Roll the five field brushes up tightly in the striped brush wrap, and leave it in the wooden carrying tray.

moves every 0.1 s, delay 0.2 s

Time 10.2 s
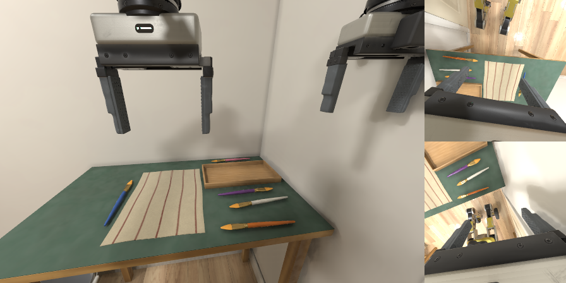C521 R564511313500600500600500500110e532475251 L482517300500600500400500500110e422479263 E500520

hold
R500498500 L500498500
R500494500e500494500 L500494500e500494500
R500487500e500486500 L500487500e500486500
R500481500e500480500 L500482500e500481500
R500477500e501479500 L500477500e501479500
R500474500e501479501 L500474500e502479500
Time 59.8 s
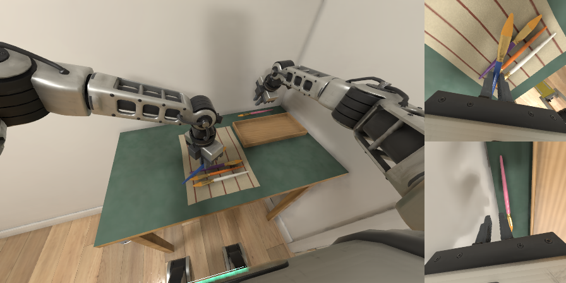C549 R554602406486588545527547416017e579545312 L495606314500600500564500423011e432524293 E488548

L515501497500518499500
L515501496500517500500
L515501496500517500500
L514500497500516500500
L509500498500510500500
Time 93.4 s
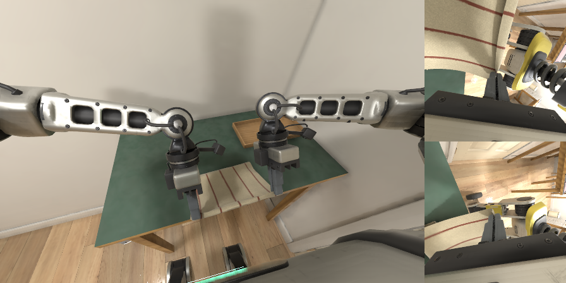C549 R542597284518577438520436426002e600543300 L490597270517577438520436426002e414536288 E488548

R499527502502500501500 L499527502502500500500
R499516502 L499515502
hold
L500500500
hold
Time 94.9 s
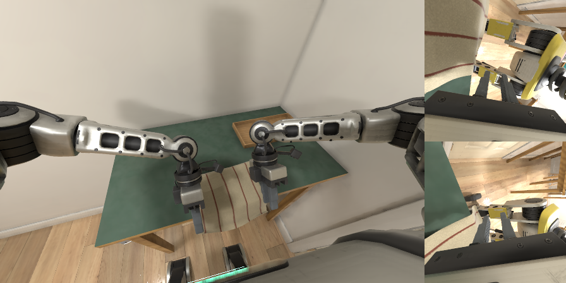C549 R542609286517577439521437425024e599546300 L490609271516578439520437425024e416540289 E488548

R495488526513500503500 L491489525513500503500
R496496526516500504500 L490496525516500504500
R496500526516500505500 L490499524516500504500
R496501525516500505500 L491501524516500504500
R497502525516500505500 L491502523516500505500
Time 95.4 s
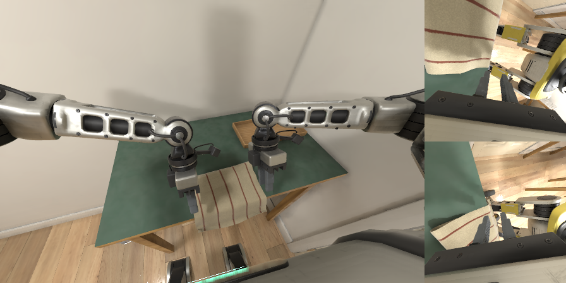C549 R539605300511591461524459412024e600542300 L485605285511592461524460412024e414530288 E488548

R497502524517500505500 L491502522516500505500
R496502524517500504500 L491502523516500504500
R496502525516500504500 L490502523516500504500
R496501525516500505500 L490501523517500505500e503482499
R497500519513500504500 L493500518514500504500
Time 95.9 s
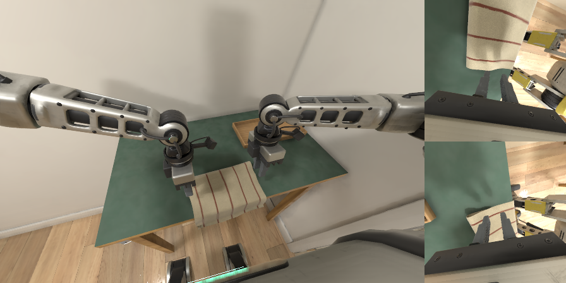C549 R537606312504599488526487404024e603540297 L480606296503599488526487404024e414522288 E488548

R499500509 L497500509
R500500503502500500500
hold
R500500499
hold
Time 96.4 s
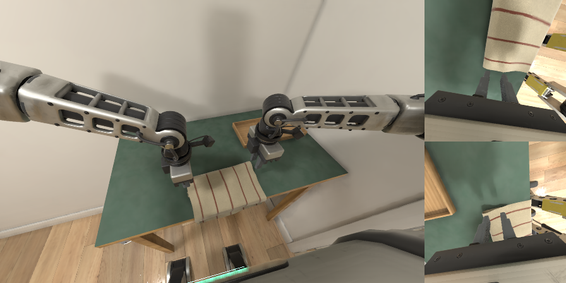C549 R536606317500600500527500404024e605540296 L478606301500600500526500404024e415518288 E488548

hold
hold
hold
hold
hold
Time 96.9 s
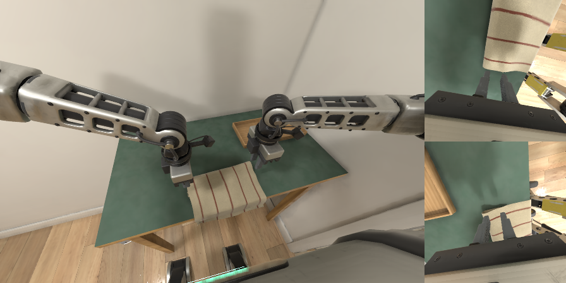C549 R536606317501600500527500404024e604540296 L478606301500600500526500404024e415518288 E488548

hold
hold
R500500500500500500540 L500500500500500500540
R500500500500500500540 L500500500500500500540
R500500500500500500531 L500500500500500500540
L500500500500500500515
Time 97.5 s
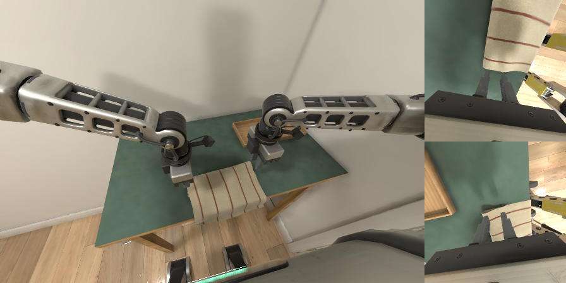C549 R536606317501600500527500404064e604540296 L478606301500600500526500404054e415518288 E488548

hold
hold
hold
hold
R499503502 L499503501
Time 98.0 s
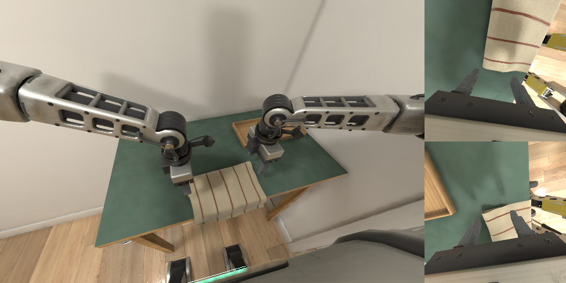C549 R536606317501600500527500404070e604540296 L478606301500600500526500404069e415518288 E488548

R497511509 L497512505
R496518512e492504507 L496519507
R497521509 L498522505
R499520504 L500520501
R500518500 L500516500
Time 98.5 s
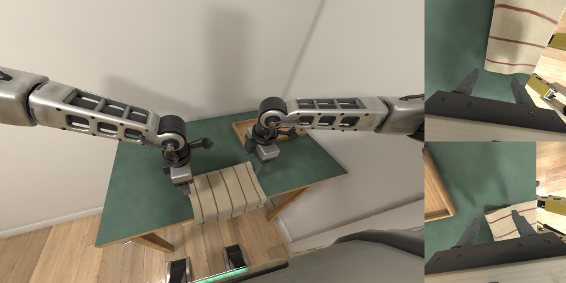C549 R535611320501600500527500404070e602542299 L477612303500600500526500404069e416523289 E488548

R500513500 L500512500
R500507499 L500506501
R500502500 L500502500
hold
hold
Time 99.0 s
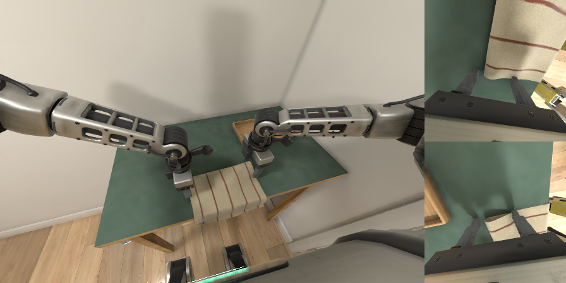C549 R535618321501600500527500404070e601544299 L477618303500600500526500404069e417526289 E488548

R500500500500500500460 L500500500500500500460
R500500500500500500460 L500500500500500500460
R500500500500500500460 L500500500500500500460
R500500500500500500490 L500500500500500500490
R500500500500500500491 L500500500500500500490
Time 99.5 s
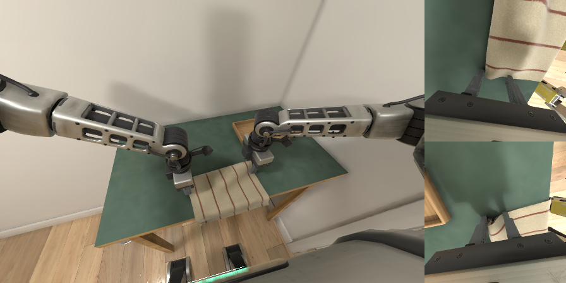C549 R535618321501600500527500404030e601544299 L477618303500600500526500403024e417526289 E488548

R500500500500500500490 L500500500500500500490
R500500500500500500495 L500500500500500500493
hold
L500500500500500500497
hold
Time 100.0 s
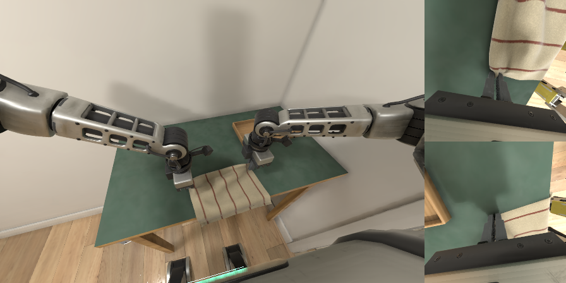C549 R535618321501600500527500404004e601544299 L477618303500600500526500403006e417526289 E488548

L500500500500500500504
R500500500500500500508
L500500500500500500497
hold
L500500500500500500504
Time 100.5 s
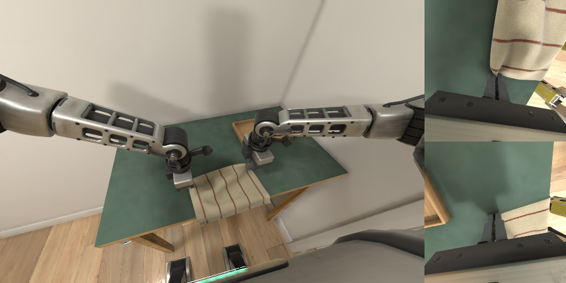C549 R535618321501600500527500404005e601544299 L477618303500600500526500403003e417526289 E488548

hold
hold
hold
L500500500500500500540
L500499500500500500540
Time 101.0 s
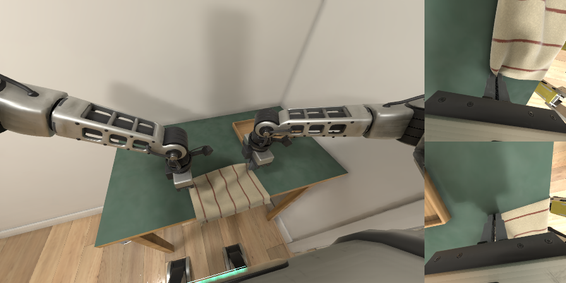C549 R535618321501600500527500404005e601544299 L477618303500600500526500403003e417526289 E488548

L500499499500500500529
L500499499
hold
L500501500
L500503500
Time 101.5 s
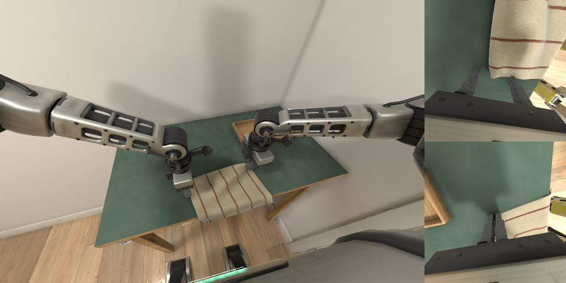C549 R535618321501600500527500404005e601544299 L477618303500600500526500403062e416526289 E488548

L500504500
L500504500
hold
hold
hold
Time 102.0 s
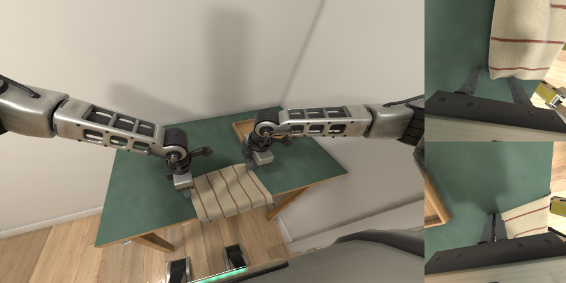C549 R535618321501600500527500404005e601544299 L477619303500600500526500403062e417527290 E488548

hold
L500501500501500500460
L500501500501500500460
L500500501500500500460
L500501501500499500490
L500501501500499501495
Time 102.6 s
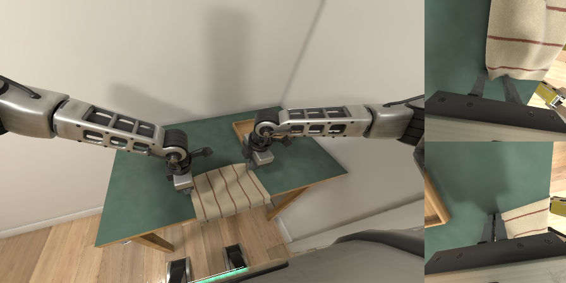C549 R535618321501600500527500404005e601544299 L477619302500600500526500403011e417527290 E488548

hold
hold
hold
hold
hold
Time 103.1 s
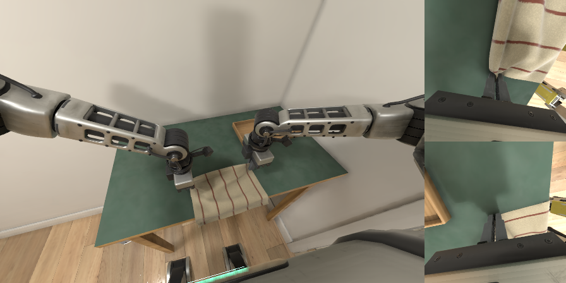C549 R535618321501600500527500404005e601544299 L477619303500600500527500404005e417527290 E488548

hold
hold
hold
hold
hold
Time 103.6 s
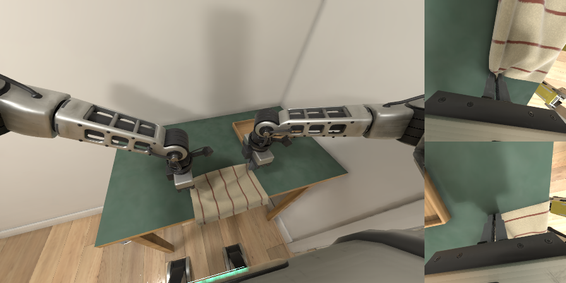C549 R535618321501600500527500404005e601544299 L477619303500600500527500404005e417527290 E488548

hold
hold
hold
hold
R500489500 L499489502
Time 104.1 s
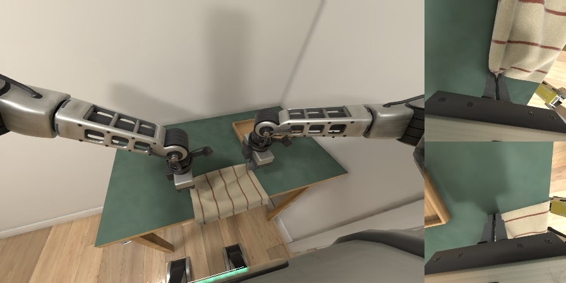C549 R535618321501600500527500404005e601544299 L477619303500600500527500404005e417527290 E488548

R499476502 L498476506
R497467511 L497467513
R495465520 L494464521
R492466527 L492465528
R491468530 L491467531
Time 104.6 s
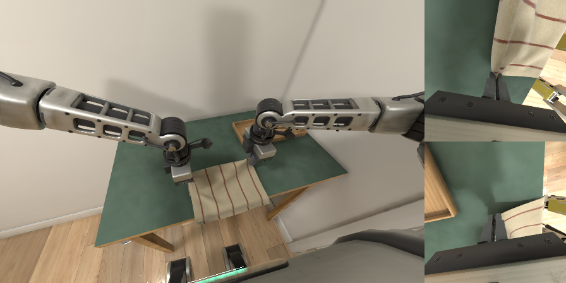C549 R534605325500600500527500404005e600540300 L476606308500600500527500404005e414520288 E488548

R491469532 L491469532
R491470533 L491469533
R491471533 L491470534
R491472533 L491471534
R491473534 L491473534
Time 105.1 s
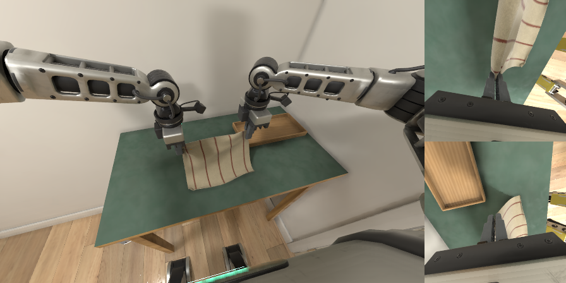C549 R529588343501600500527500404005e591534307 L471589326500600500527500404005e414515286 E488548

R491476534 L490475534
R492480531 L491479532
R493484527 L492484529
R494487523 L494487523
R495490518 L495490517
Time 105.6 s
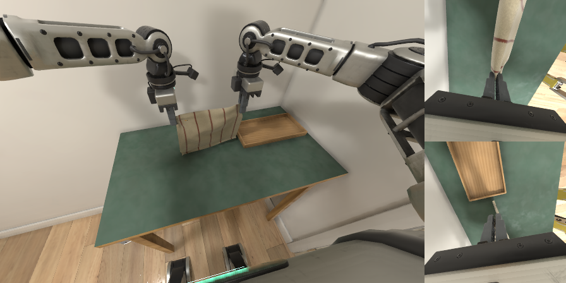C549 R524576360500600500527499404005e579528313 L466576344500600499527500404005e420513289 E488548

R497495510 L497495510
hold
hold
hold
hold
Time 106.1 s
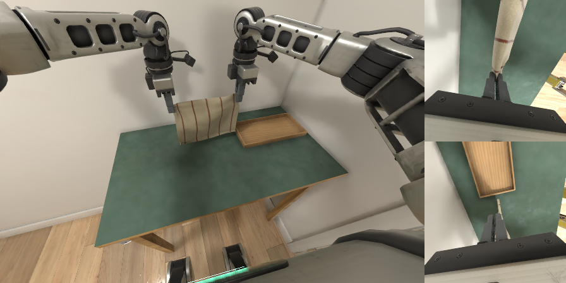C549 R523574365501600500527500404005e574527315 L465574348500600500527500404005e423514290 E488548

hold
hold
hold
hold
hold
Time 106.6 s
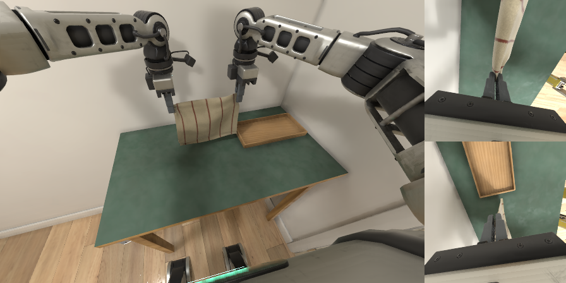C549 R523574365501600500527500404005e574527315 L465574348500600500527500404005e423514290 E488548

hold
hold
R503510491 L502510492e495499498
R505521482e519507494 L505521482e489500496
R507527476e524508491 L507526475
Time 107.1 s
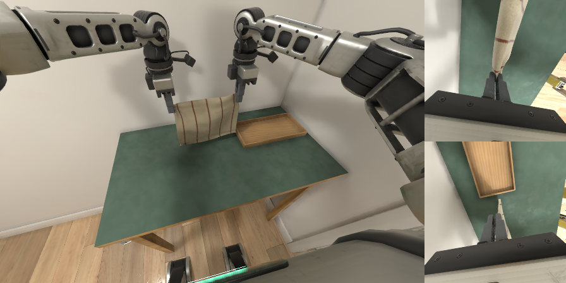C549 R523575363501600500527500404005e576528314 L465575347500600500527500404005e422514289 E488548

R508528472e524511491 L508528472
R508528470 L508528470
R509527469 L508527469
R509526469 L509526469
R509527469 L509527469
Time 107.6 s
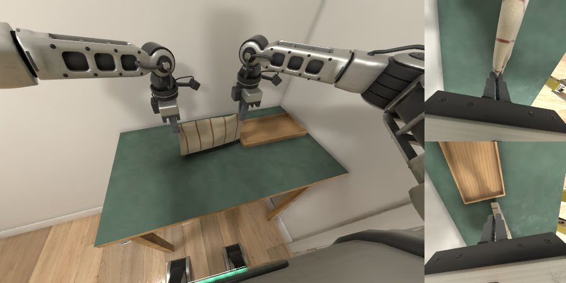C549 R527588350501600501527500404005e588533309 L468588334499600500527500404005e416516287 E488548

R509527469 L509527469
R508527469 L508527469
R508526469 L508527469
R508526470 L508527470
R507525474 L508525475500501499500
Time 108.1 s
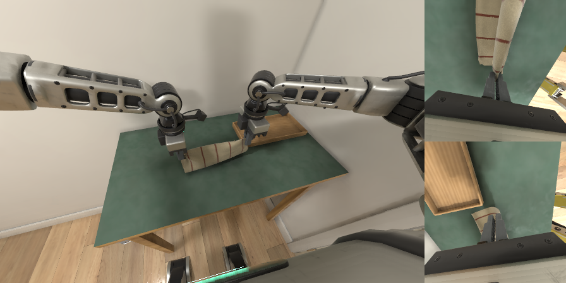C549 R532605331501600500527500404005e597539302 L474605315499600500527500404005e414520288 E488548

R506524479499500501500 L506523480e504507503
R504520486 L504520485
R502516491 L502516490
R501509495 L501509495
hold
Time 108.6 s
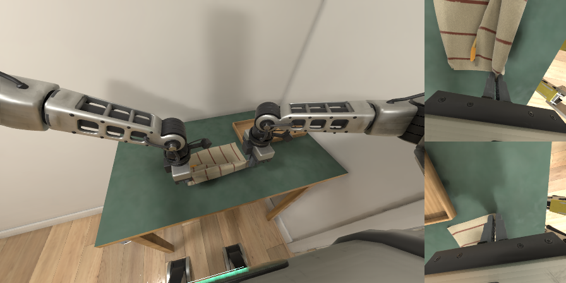C549 R535617321500600500527500404005e601544299 L477617305500600500526500404004e416525289 E488548

L500500500
hold
hold
R500501500500500499540 L500500500500500500540
R500501500500500500540 L500500500500500500540
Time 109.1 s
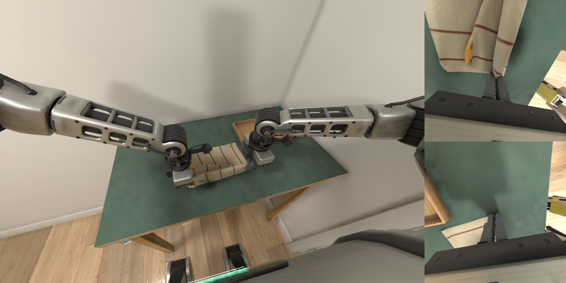C549 R535618320500600500527500404005e601544298 L477618304500600500526500404004e416526289 E488548

R500500500500500500534 L500500500500500500534
hold
hold
hold
hold
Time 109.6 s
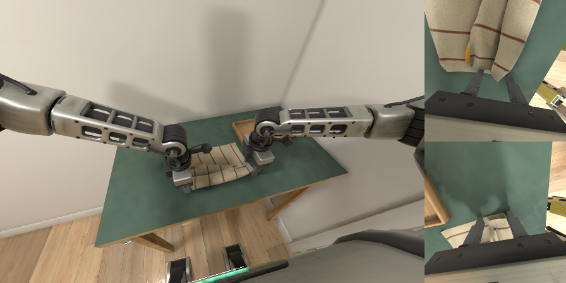C549 R535618320500600500527500404051e601544298 L477618304500600500526500404050e416526289 E488548

hold
R500495501 L500495501
R500483502 L500483502
R498473506 L498473507
R493472516 L496472517
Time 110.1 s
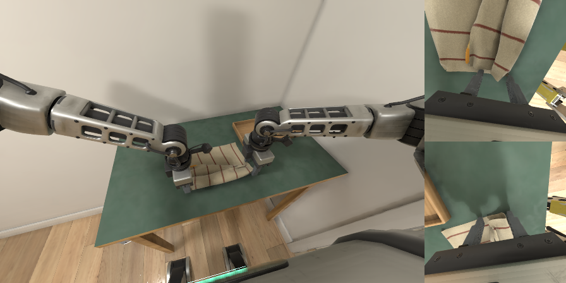C549 R535614321500600500527500404051e602543298 L477614305500600500526500403050e416524289 E488548

R489480528 L495479530
R485494538 L494493540
R484503541e473500519 L493504544
R485507539 L493508541
R486506535 L494506537
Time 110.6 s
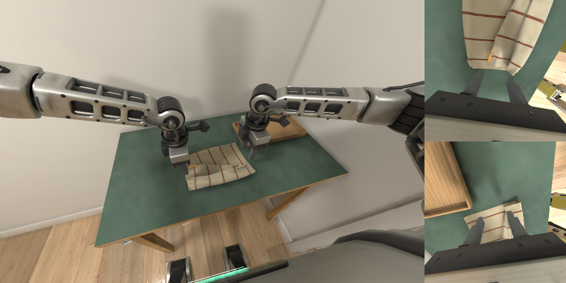C549 R529607336500600499527499404051e593541305 L474607322500600500526500404050e416523289 E488548

R487505530 L495505532
R491504523 L496504524
R496503512 L499502512
R499501503
hold
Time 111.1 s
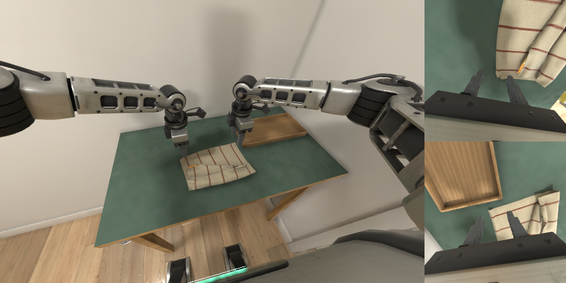C549 R523609350500600499527499404051e582542311 L471609336500600500526499404050e421528291 E488548

hold
R496509501501500500484 L497509495500500500485
R492518501 L495518490
R492521501 L495520490
R494517502 L496517493
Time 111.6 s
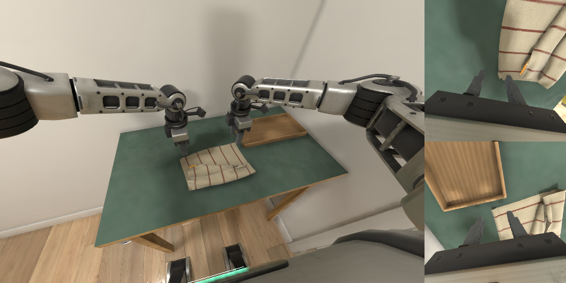C549 R521613351500600500527500404035e580544311 L471613334500600500526500403035e420530291 E488548

R498514501 L498514496
R499511500 L500511498
L500506500
R500502500
hold
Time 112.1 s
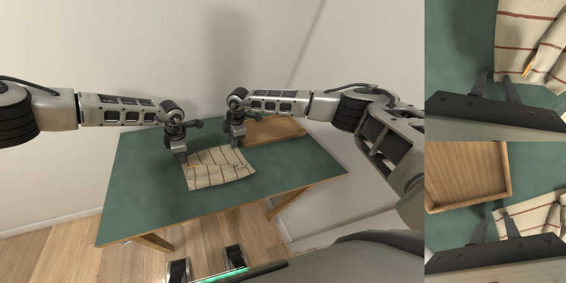C549 R520619351500600500527500404035e578547312 L470619332500600500526500404035e419533291 E488548

hold
R500502500500500500465 L500502500500500501465
hold
hold
hold
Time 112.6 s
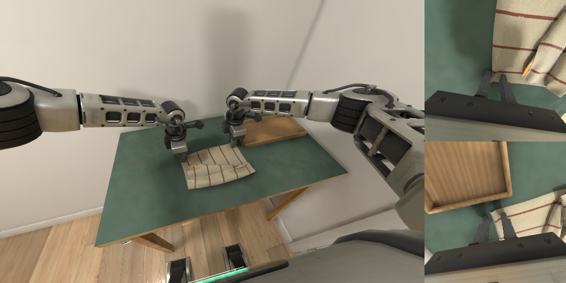C549 R520619351500600500527500404002e578547312 L470619332500600500526500403002e420533291 E488548

hold
hold
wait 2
R498497508 L497496510
R496492517 L495491519
R495491523 L494492525
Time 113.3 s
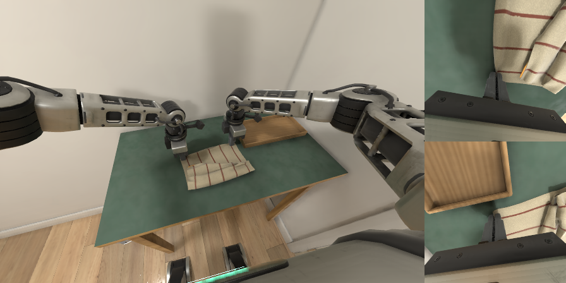C549 R519619352500600500527500404002e577547312 L469619334500600500526500404002e420533291 E488548

R495494525 L494496527
R495497527 L495498528
R495498527 L494498529
R495498527 L494499528
R496497524 L495498527
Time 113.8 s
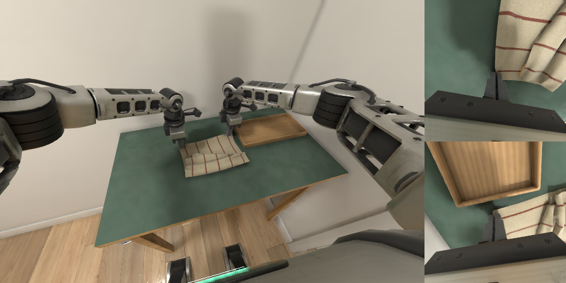C549 R517616367500600500527500404002e566546315 L466616350500600499526499404002e428536293 E488548

R499491509 L497495521501500500500
R503485493 L499490512
R506482484 L501486497
R506482481 L504482485
R505483480 L504481480
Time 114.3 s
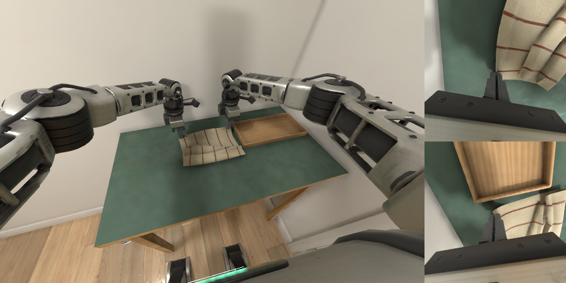C549 R517609367500600501527501404002e565543316 L465611355500600500526501404002e434537294 E488548

R505482480 L505481479
R505482481 L506481479e484478495
R505482481 L506480480e487478495
R505481481 L505480480
R505482481 L505480480
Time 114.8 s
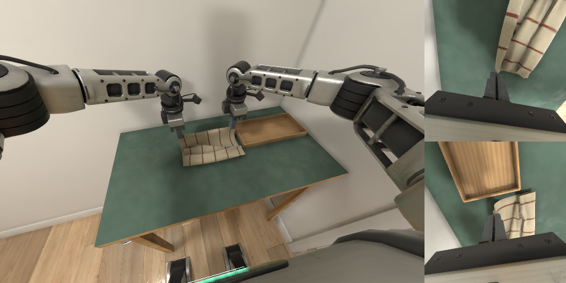C549 R520599357500600501527501404002e577539313 L468600344500600501526501404002e423526292 E488548

R505482482 L506480480
R505482482 L506480480
R505482481 L506481480
R505482481 L505481480
R505484484 L505483482
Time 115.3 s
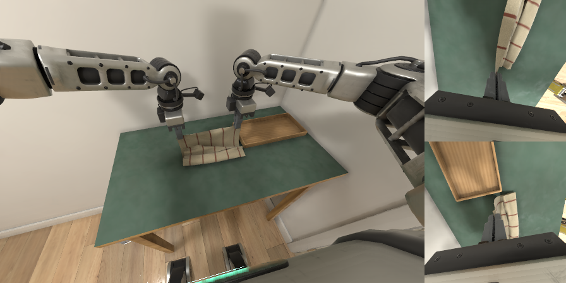C549 R523590347500600501527501404002e585535310 L471591334500600501526501404002e418517289 E488548

R504487487 L504486485
R502493492 L502492492
hold
R500500500 L500500500
hold
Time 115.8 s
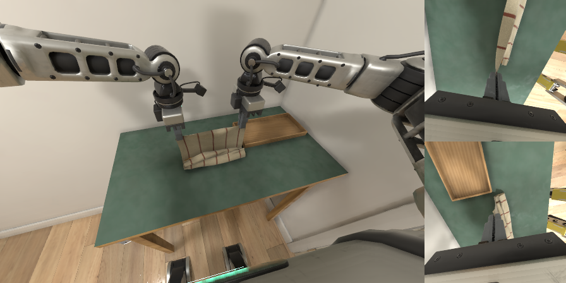C549 R524585342500600500527500404002e589532309 L473585328500600500526500404002e416512287 E488548

hold
hold
hold
hold
hold
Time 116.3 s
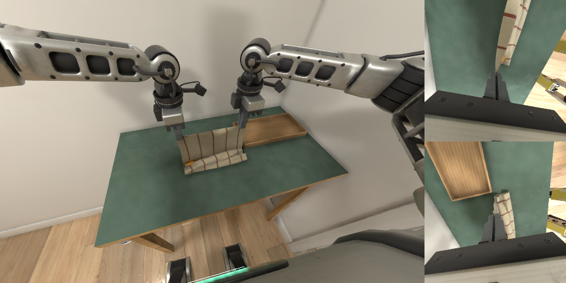C549 R524585342500600500527500404002e589532309 L473585328500600500526500404002e416512287 E488548

hold
hold
R501495496503500501500 L502495495503500501500
R503490491506500502500e513494493 L503490491506500502500
R504488488508500503500e516491490 L504488488508500502500
R504488488508501502500e516493490 L504488488509500502500
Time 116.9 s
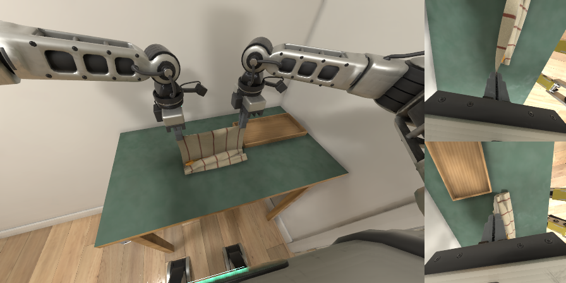C549 R525582339498600506527507404002e591531307 L474582325498600506526507404002e415510286 E488548

R504488488508501502500 L503488488509500502500
R504487488508500502500 L504487489508500502500
R504489490508500502500 L504489489507500502500
R503491492506500502500 L503491491506500502500
R501495495 L501495495
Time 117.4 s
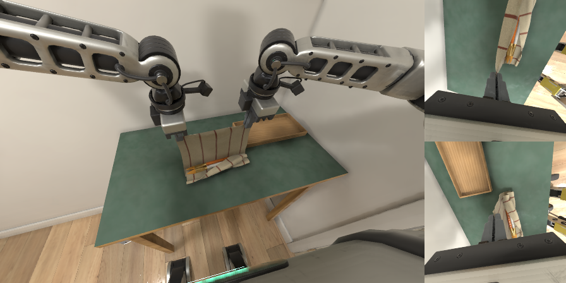C549 R527576333494597522526522406002e599528302 L476576319494597522526522406002e414502282 E488548

R500498498501500500500
hold
hold
hold
hold
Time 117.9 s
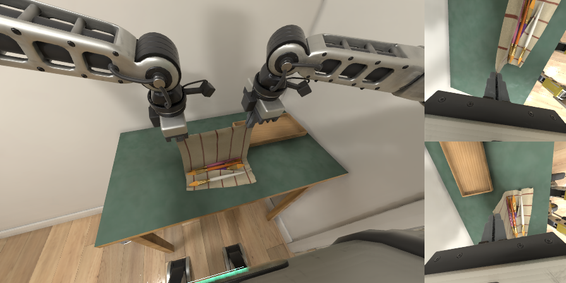C549 R527575332494597523526524406002e600528301 L476575318494597523526524406002e414500281 E488548

hold
hold
hold
hold
R498508509499500500500 L498507508
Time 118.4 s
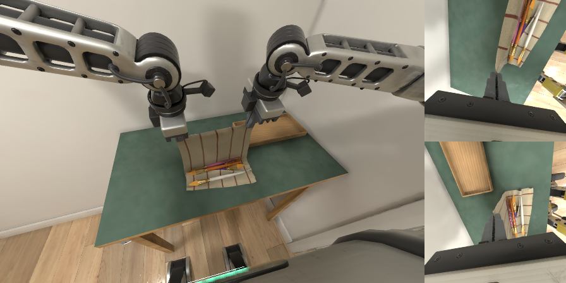C549 R527575332494597523526524406002e600528301 L476575318494597523526524406002e414500281 E488548

R495516517498500500500 L496516517498500500500e503509506
R494521523497500499500 L494522523496500499500
R494522525497500499500 L493522525497500499500
R493523525497500499500 L493523525497500499500
R493523524497500499500 L494523525497500499500
